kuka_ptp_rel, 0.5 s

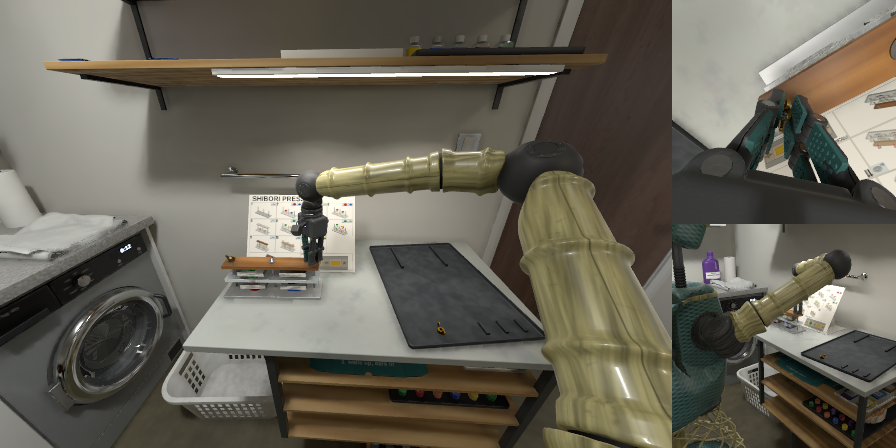R joints 123 29 63 97 -62 -77 -63, 751 -54 138, 1 2 -100, 86 52 2, 12. Torso joints 457. Base. Camera 140 -17 538, 89 -16 -42, -18 -98 0

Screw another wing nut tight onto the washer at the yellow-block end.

PTP_REL {A1 5.71, A2 -3.45, A3 -8.32, A4 -0.12, A5 6.03, A6 5.03, A7 54.26}
GRIP(7.3)
SET_torso({t1 -0.8})
